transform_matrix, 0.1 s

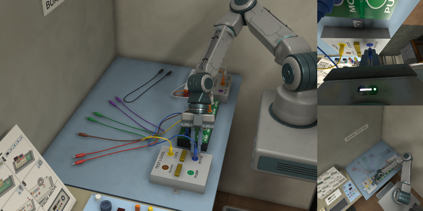R 357 130 73, -10 64 -76, -99 -16 0, 10. Base. Camera 215 1172 1008, 21 -78 -58, -96 -26 1
matrix: 0.122 -0.987 -0.105 0.357 -0.750 -0.160 0.642 0.130 -0.651 0.000 -0.759 0.073; gripper: 0.010
base: 0.000 0.000 0.000

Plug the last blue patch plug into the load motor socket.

matrix: 0.122 -0.987 -0.104 0.357 -0.750 -0.160 0.641 0.130 -0.650 0.000 -0.760 0.070; gripper: 0.000
